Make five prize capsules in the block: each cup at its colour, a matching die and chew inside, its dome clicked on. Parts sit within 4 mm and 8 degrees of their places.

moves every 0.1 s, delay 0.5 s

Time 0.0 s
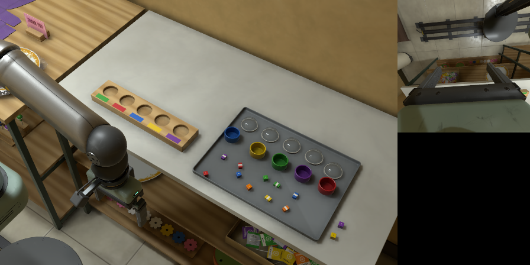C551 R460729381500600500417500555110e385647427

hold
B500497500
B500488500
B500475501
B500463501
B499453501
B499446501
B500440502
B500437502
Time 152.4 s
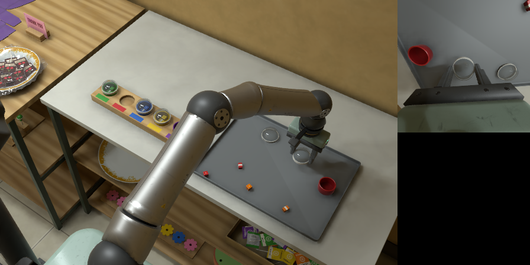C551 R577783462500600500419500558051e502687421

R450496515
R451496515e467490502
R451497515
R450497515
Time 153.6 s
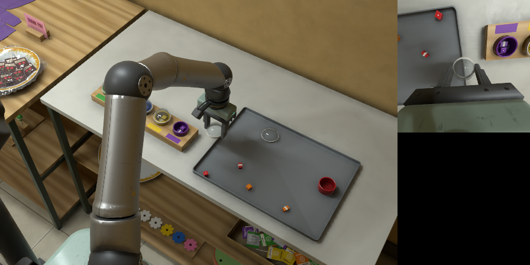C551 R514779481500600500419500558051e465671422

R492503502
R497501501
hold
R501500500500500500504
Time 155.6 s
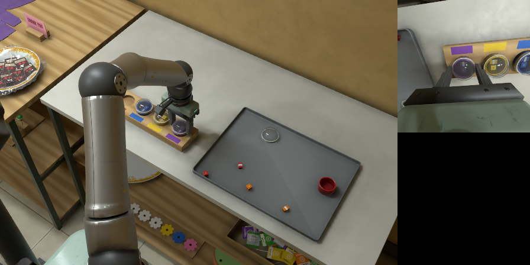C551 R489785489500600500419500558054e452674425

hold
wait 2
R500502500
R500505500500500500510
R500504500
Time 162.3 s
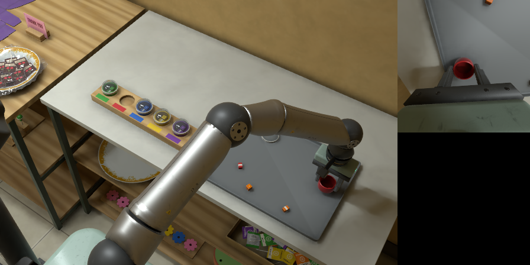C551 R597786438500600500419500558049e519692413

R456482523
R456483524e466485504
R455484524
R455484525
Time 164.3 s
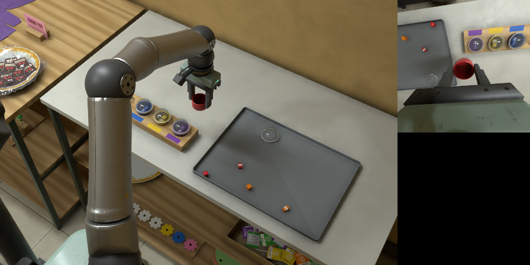C551 R499753491500600500419500558049e456665417

R454506525
R455510525
R456515524
R458521523
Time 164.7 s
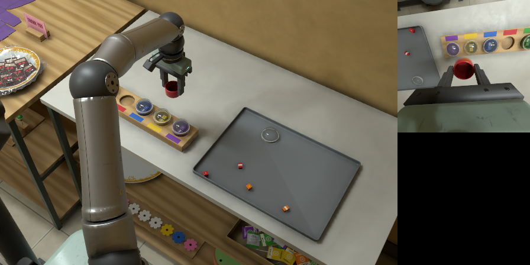C551 R481752500500600500419500558049e449668419

R462529521e484530517
R468536517500500500500
R477539512
R487538507
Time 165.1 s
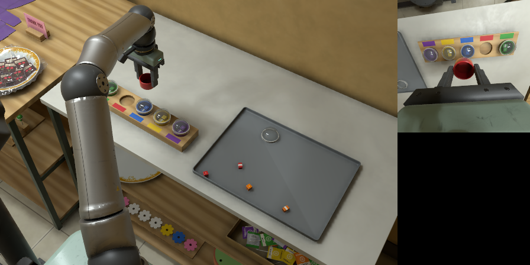C551 R458756513500600500419500558049e441678426

R494530504
R498520502
R500509500
hold
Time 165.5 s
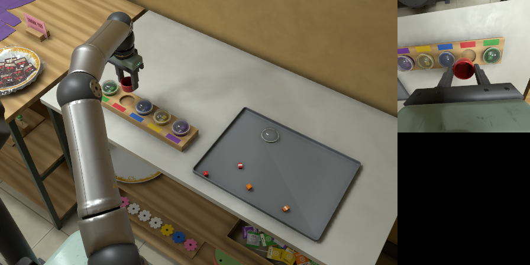C551 R444771520500600499418501558049e435691433

hold
R500500500
R500501500
R500505500
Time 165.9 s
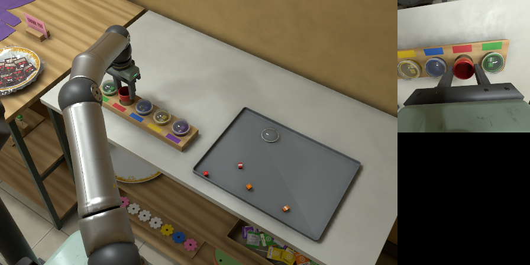C551 R443781521500600500419500558049e434696435

R500510500
R500512500
R501512500
R501509500
R500505500500500500510
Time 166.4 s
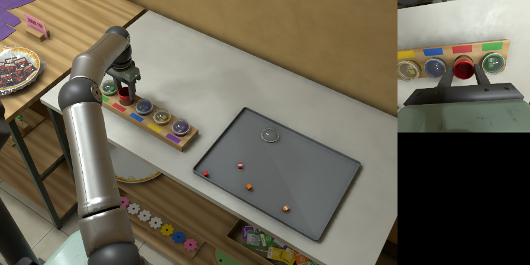C551 R442781521500600500419500558049e434696435

R500502500500500500509
hold
R500500500
hold
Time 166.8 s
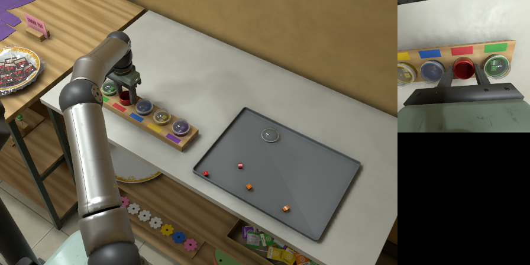C551 R443786521500600500419500558049e434698436

hold
R500493500
R500485499500499500500
R501474499500498500500
R503465498500496500500
R509457494500495500500
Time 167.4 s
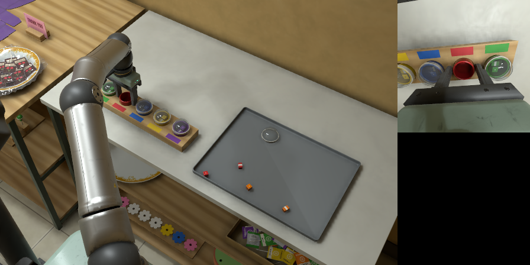C551 R443787521500600500419500558058e434699436

R515454489500494500500e505472486
R523458484500493500500e507470484
R530465479500492500465e510469482
R537474475499493500500
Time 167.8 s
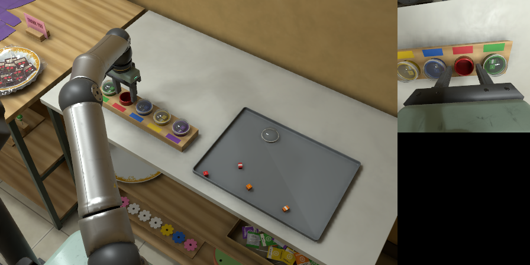C551 R443778521500600500417500556058e435693434

R540482472499493500500
R542491471500493500500
R543497471500493500500
R543503471499493500500
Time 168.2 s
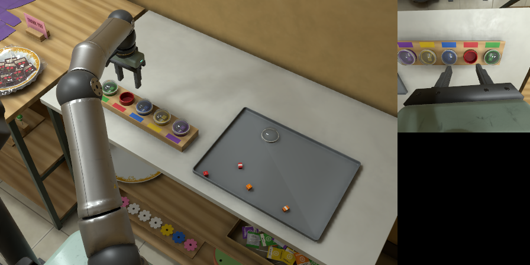C551 R451760515500600500412500547058e439680426

R543506470499493499500
R543509470500493499500e515488489
R542511471500493500500e515490492
R542514472500493500500e517493494
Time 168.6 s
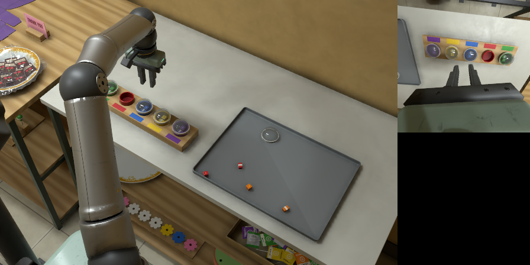C551 R469753503500600501407500538023e446668418

R542515471500493500500
R541517471500493500500
R541519472500492500500
R540520473500492499500
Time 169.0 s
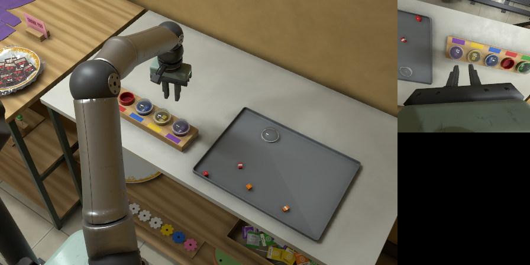C551 R488756490500600500404500527023e453663413

R539521473500493499500
R539522473500493500500
R538524474500493500500e523507504
R534523477500493500500
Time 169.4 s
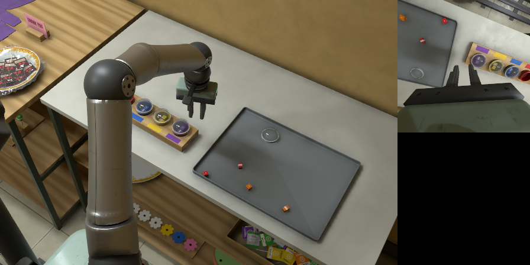C551 R506763477500600500401500516023e463661412

R529522480499493500500
R521518485500495500500
R512513492500496500500
R505506496
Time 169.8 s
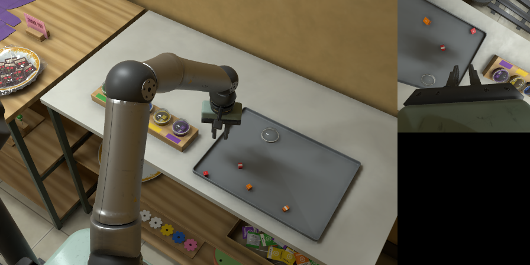C551 R524773465500600500400500505023e473663412

R501503499500499499500
R500500500
hold
hold
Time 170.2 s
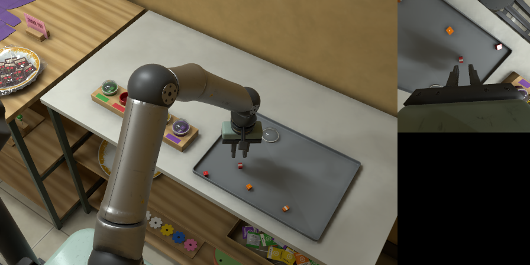C551 R535782458500600500400500496023e481666413

hold
R500509500
R500517500
R500520500500501501500
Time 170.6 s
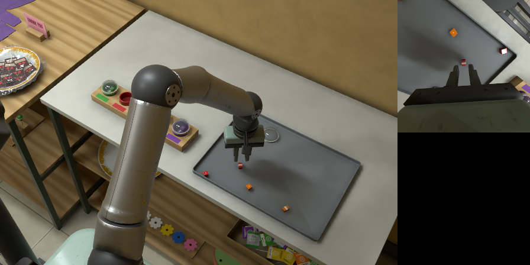C551 R536783457500600500400500494023e481666414

R500518500
R500513500
R499507500
R500503500
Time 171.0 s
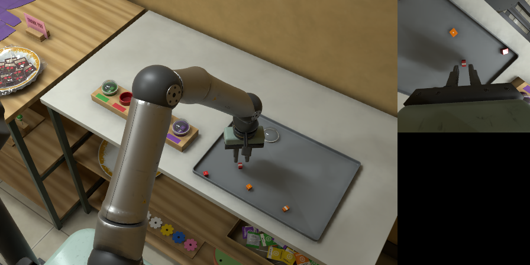C551 R536787457500600500400500494023e483668415

hold
hold
R500500499500500499484
hold
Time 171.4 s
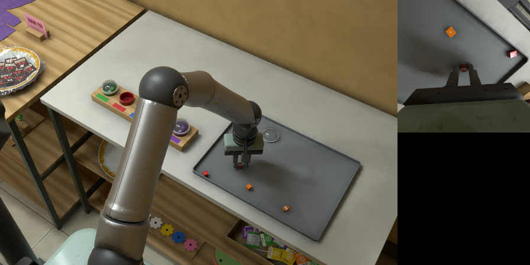C551 R536792457500600500400500495023e484670417

R500500500500500500500
hold
hold
hold
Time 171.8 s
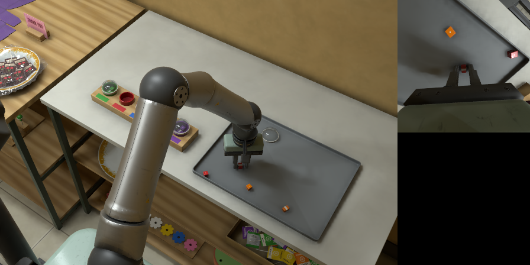C551 R536793457500600500400500495023e485671417

R500494500500500500504
R499487501
R492479505500497500500
R484474511500494500500
R473475518500492500500e478489495
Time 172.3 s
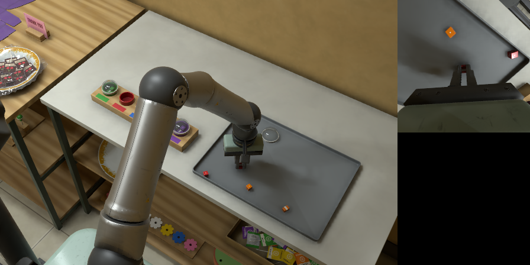C551 R536793457500600500400500495011e485671417

R466478524500490500500e476492498
R461482527499490500500
R460485528500490500500
R459489528500489500500
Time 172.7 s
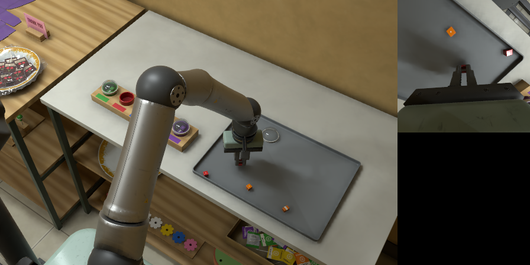C551 R533786459500600500400500492011e481666414

R459490528500489500500
R459491528500490501500
R459493529500490501500
R458495529500490500500e481507509
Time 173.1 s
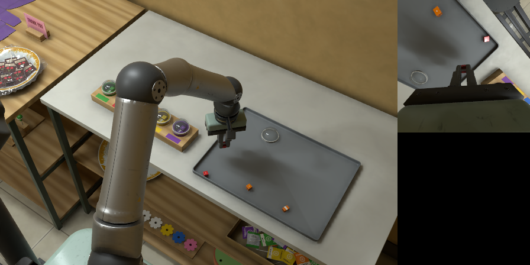C551 R520777468500600500402500479011e473664414

R458496529500489500500e480508510
R458496529500489500500
R459497529500490500500
R458499529501490500500
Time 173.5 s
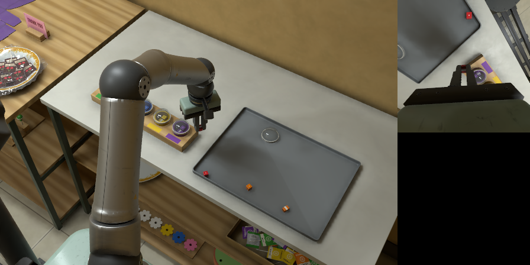C551 R500772481500600500408500462011e464664415

R459500529501490500500
R458502529500490501500
R458504529500489500500
R459506528500489500500
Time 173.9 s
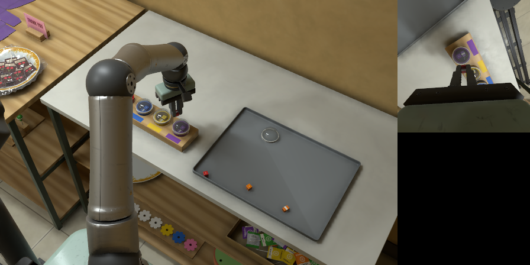C551 R481770494500600499415500447011e456668420

R460509527501490500500e484527517
R464514525501490501500e485529516
R470516521500490500500
R482517513500491500500
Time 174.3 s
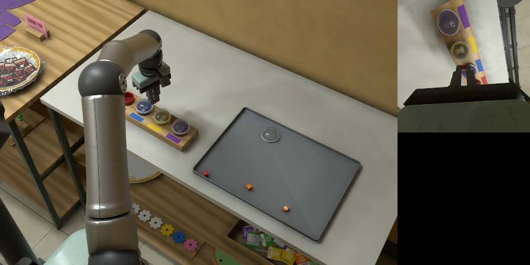C551 R465770505500600500423500436011e452674425

R491515506501493500500
R498508502
hold
hold
